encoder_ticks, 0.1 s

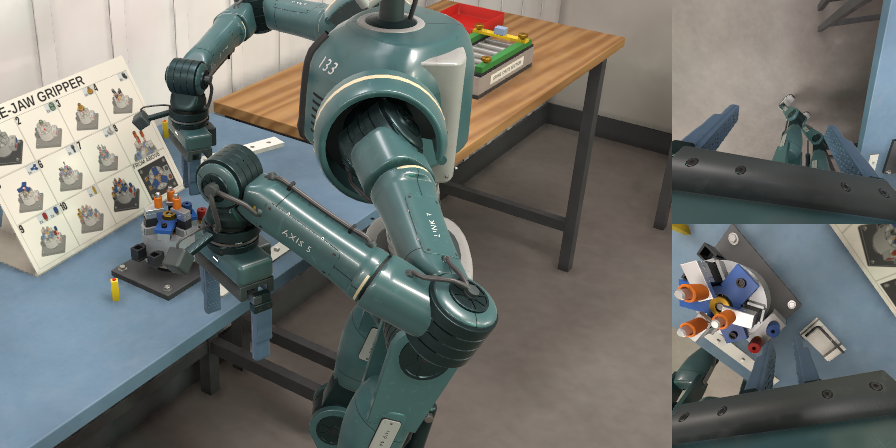R joints 84 51 -97 123 -100 82 48, 367 -177 131, 1 0 -100, 43 -90 0, 24. L joints -44 66 65 135 91 -115 61, 232 420 237, -1 -1 -100, 58 -82 0, 110. Torso joints 479. Base. Camera 128 1432 945, -2 -87 -48, -100 0 3
3007,2625,947,3450,915,2986,2595,24,1545,2797,2790,3588,3085,737,2740,110,479,0,0,2048

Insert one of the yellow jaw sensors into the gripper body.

3024,2755,959,3514,936,3002,2524,24,1545,2797,2790,3588,3085,736,2740,110,479,0,0,2048
